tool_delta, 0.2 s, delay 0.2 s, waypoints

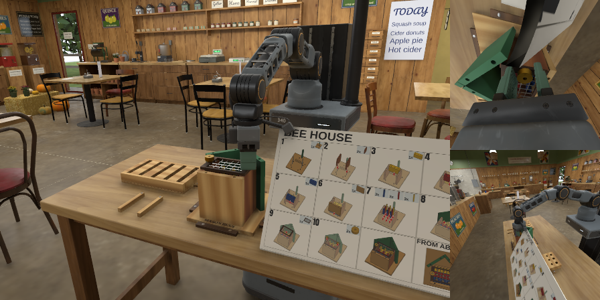R 51 298 757, 0 100 0, -3 0 -100, 33. Base. Camera 468, -1 33 94, 100 3 0

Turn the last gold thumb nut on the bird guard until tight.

R500500499500500443483
